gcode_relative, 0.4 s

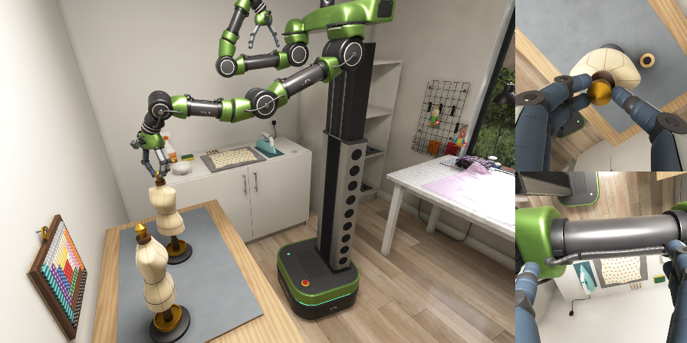R 252 -229 1625, 0 0 -100, 100 0 0, 126, tips 0 -75 146, 12 74 147, -12 74 147. L 830 279 1229, 0 19 -98, 78 -61 -12, 20, tips 0 19 146, 12 -18 147, -12 -18 147. Base. Camera 707 1148 1599, -24 -87 -43, -96 29 -5

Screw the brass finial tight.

T1 G91 G1 X0.3 Y-0.3 Z-0.1
T2 G91 G1 X-1.5 Y-0.9 Z-1.2 A8.0 B3.7 C-39.1 S2.0
T2 M100 (thumb) 0.0 -12.6 -5.8
T2 M100 (index) 0.0 8.3 -3.4
T2 M100 (middle) 0.0 9.3 -3.7
